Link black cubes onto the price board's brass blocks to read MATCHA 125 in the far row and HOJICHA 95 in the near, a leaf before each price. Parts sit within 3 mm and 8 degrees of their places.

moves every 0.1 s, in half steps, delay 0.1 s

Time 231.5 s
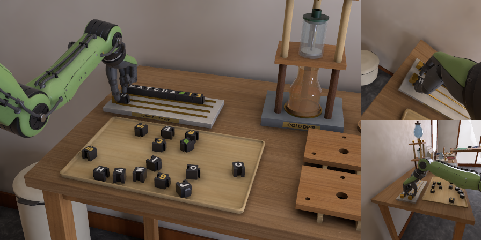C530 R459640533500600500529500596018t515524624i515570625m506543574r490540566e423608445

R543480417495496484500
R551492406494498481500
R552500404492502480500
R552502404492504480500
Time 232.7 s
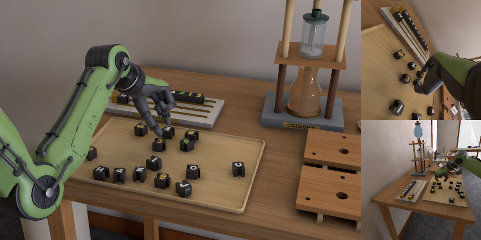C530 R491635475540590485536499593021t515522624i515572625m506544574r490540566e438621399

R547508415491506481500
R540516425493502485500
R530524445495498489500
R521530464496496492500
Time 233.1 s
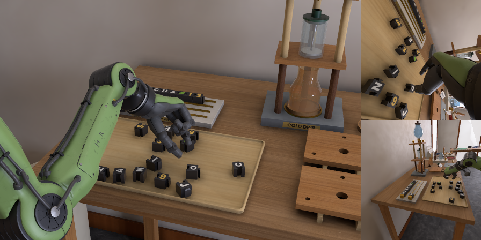C530 R501637457551583478540500592021t515522624i515572625m506544574r490540566e446616378

R511522481498496496500
R503508492
hold
hold
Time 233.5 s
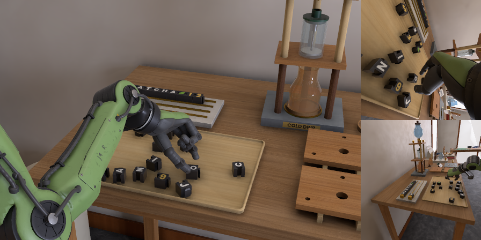C530 R504641452554581478538500593021t515522624i515572625m506544574r490540566e447613371

R502514504500498500500
R503526507500494500500
R501528506500494500500
R499522502500496500500t500504500i500497500
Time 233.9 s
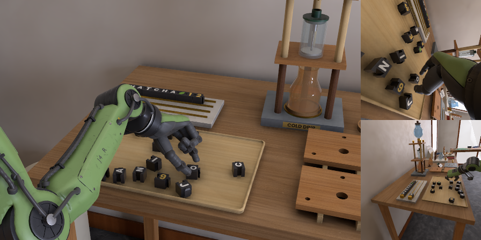C530 R504644452555581479536500593021t515522624i515572625m506544574r490540566e446614371

R500514500t500505500i500496500
Ri500496500
Rt500504500i500496500
Ri500496500
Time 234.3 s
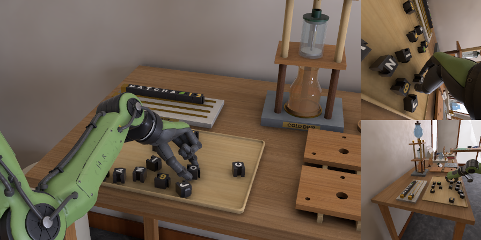C530 R505647452555581480534500594015t515526624i515569625m506544574r490540566e445615371

Rt500503500i500496500
Rt500503500i500496500
Rt500501500i500498500
R500500500500502500500t500503499i500496499m500500498r500501498
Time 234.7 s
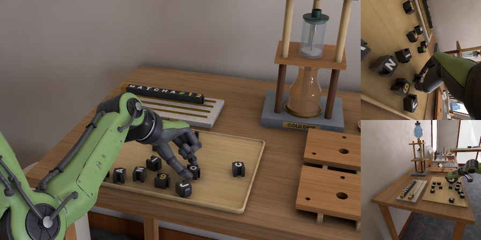C530 R505647453555581480534500594012t515528624i515566626m506544574r490540566e445615371

R502498501503516510500m500500497r500500497
R503498502509534519500t500505499i500495499m500500497
R506498502514550525500m500500497r500500497
R507498500519558529500m500500497
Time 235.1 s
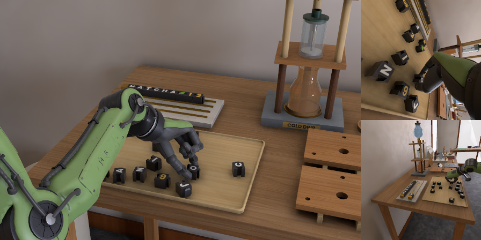C530 R505647453547585476545500589011t515528624i515565625m506544571r490540563e446615374

R507498500523562526500r500501498
R508500499524562522500
R508500496526562519500
R506500495528564516500
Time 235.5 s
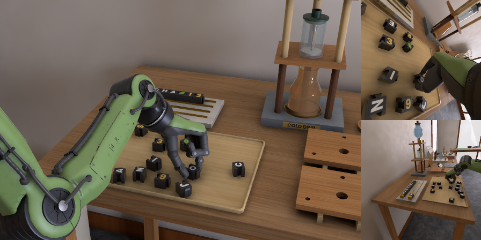C530 R505647453518596477580500561011t515529624i515565626m507544569r490541561e449615382

R505500494531562512500
R502500494530558510500
R502500494528548506500
R501502496525538503500t501503499i501497499
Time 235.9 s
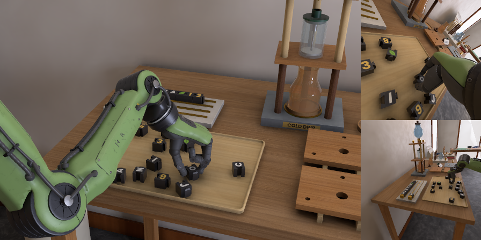C530 R505647452501600495598500519011t515529624i515565626m507544569r490541561e450614383

R500502497514522501500t500501500i500499500
Rt500499500i500501500
Rt500498500i500502500
R502500501500500500500t500497500i500503500
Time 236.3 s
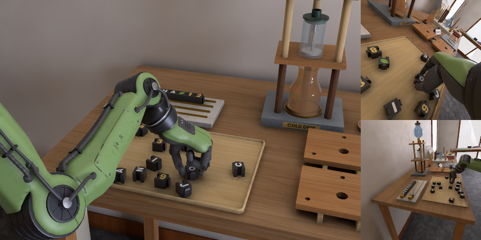C530 R505648452500600506600500501012t515528624i515565626m507544569r490541561e450614382

Rt500497500
R500498500t500499500i500503500m500500502r500500502
Rr500499503
R499500502498496499500t501499500m500500502r500499504
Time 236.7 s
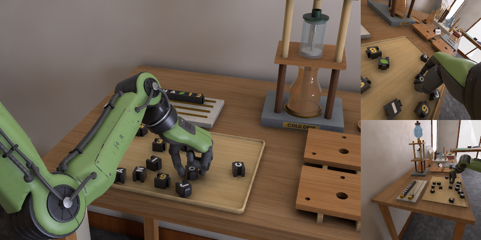C530 R505648452500600506600500501016t515525624i515569626m507544569r490541562e450614382

R499496509488482499500m500500502
R498494513481470499500m500500502r500500502
R499496512487476498500t500499500m500500502
Rm500500502
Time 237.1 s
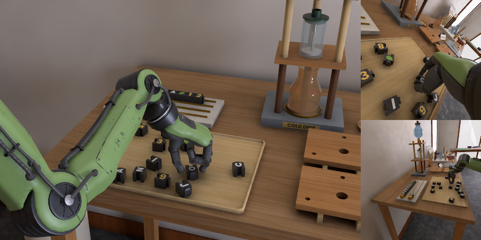C530 R505647454500600498599500515017t515524624i515570626m507544572r490540565e450615384

Rm500500502
hold
hold
R497500500
Rt500503500i500495500
